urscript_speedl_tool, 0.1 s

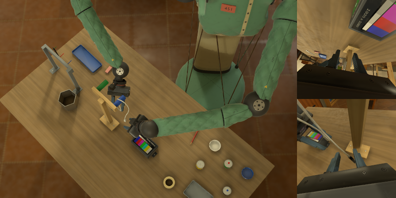R -238 1697 669, -12 62 -78, -99 0 16, 40. L -177 1705 585, -56 73 38, -56 1 -83, 40. Camera 1787, -4 92 39, 100 4 0

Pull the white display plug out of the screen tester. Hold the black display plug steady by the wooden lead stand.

speedl(in_tool([0.002, -0.001, -0.076, 0.00, 0.00, 0.00]), a=5) # right
rq_move(163) # right
speedl(in_tool([0.008, -0.002, -0.072, 0.00, 0.00, 0.00]), a=5) # left
rq_move(163) # left
